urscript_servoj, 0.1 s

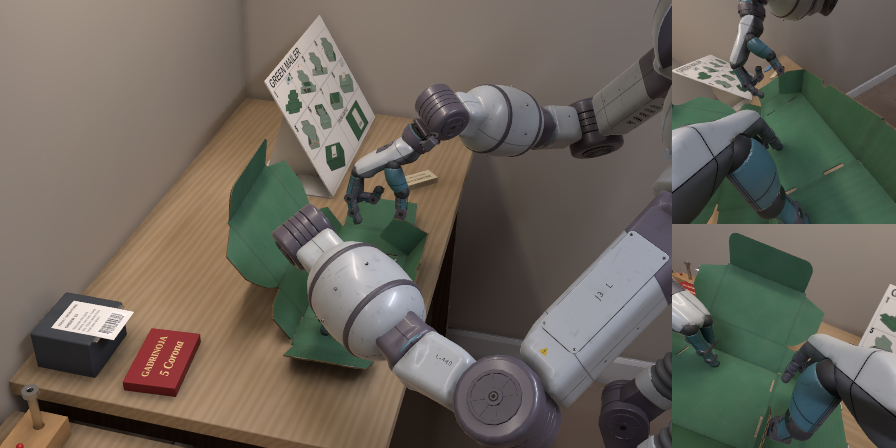R joints 44 38 -34 122 27 -80 53, 630 -125 76, -2 21 -98, 100 -3 -3, 42, tips 21 10 153, 25 90 155, 8 55 93. L joints 62 38 -49 96 80 -69 -48, 659 95 21, 1 -2 -100, -7 100 -2, 72, tips 25 9 152, 22 -114 157, 8 -54 93. Torso joints 479. Base. Camera 329 1341 1028, 21 -81 -54, -97 -26 1
servoj([0.7656, 0.6640, -0.5962, 2.1292, 0.4651, -1.3999, 0.9240]) # right
rq_move(165) # right
set_thumb([0.021, 0.010, 0.153]) # right
set_index([0.025, 0.090, 0.155]) # right
set_middle([0.008, 0.055, 0.093]) # right
servoj([1.0750, 0.6654, -0.8564, 1.6794, 1.3899, -1.2092, -0.8374]) # left
rq_move(100) # left
set_thumb([0.025, 0.009, 0.152]) # left
set_index([0.022, -0.114, 0.157]) # left
set_middle([0.008, -0.054, 0.093]) # left
set_torso([0.479])
set_base([0.000, 0.000, 0.0000])

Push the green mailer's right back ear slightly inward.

servoj([0.7996, 0.6080, -0.6549, 2.1057, 0.4228, -1.4271, 0.9398]) # right
rq_move(150) # right
set_thumb([0.022, 0.011, 0.153]) # right
set_index([0.021, 0.105, 0.155]) # right
set_middle([0.009, 0.054, 0.092]) # right
servoj([1.0677, 0.6515, -0.8747, 1.6455, 1.3745, -1.2041, -0.8642]) # left
rq_move(107) # left
set_thumb([0.021, 0.004, 0.153]) # left
set_index([0.025, -0.121, 0.155]) # left
set_torso([0.478])
set_base([0.000, 0.000, -0.0007])
